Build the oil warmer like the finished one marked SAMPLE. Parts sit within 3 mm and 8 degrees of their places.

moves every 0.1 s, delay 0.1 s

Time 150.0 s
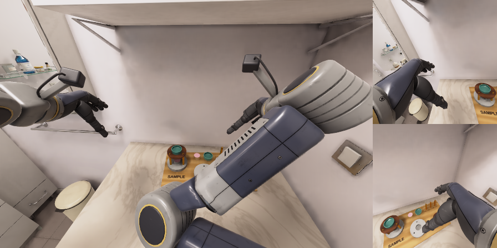C532 R542548336467580550570485570096t515488623i523606624m506606625r490540567l479539560e491568280 L435547336521587545538535414096t515512623i521394624m504394625r487393622l472396602e376560266

R509468509514497489500e517509521
R508463509515497486500e522509524
R506460509516496483500e526511526
R503459508516495480500e531510527
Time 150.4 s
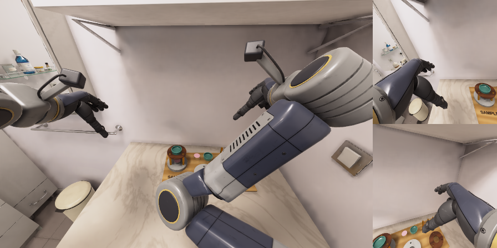C532 R546533341481573565561457566096t515488623i523606624m506606625r490540567l479539560e502572292 L435548336521587545538535414096t515512623i521394624m504394625r487393622l472396602e376560266

R500460508516495477500e536512527
R495463508515494474500e541513526
R490468509513492472500e546514525
R485477511510491470500e550514522
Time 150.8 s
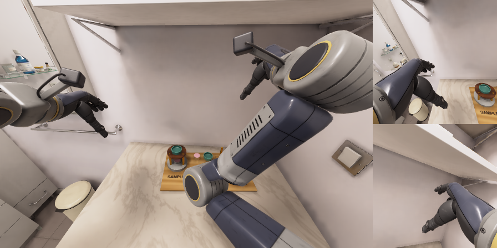C532 R545517345497562578538428558096t515488623i523606624m506606625r490540567l479539560e514575301 L435548336521587545538535414096t515512623i521394624m504394625r487393622l472396602e376560266

R481488514506491469500e555514519
R479500517503490468500e557514514
R480513520499489468500e559514509
R483526522495489469500e561514504
